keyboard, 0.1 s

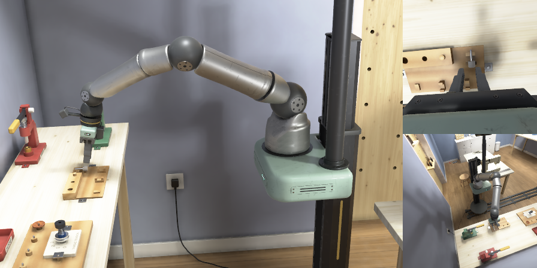R -406 735 1626, -19 98 -1, -6 0 100, 24. Base. Camera 794, -1 38 93, 100 4 0

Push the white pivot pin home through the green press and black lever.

> a1 f4 w1
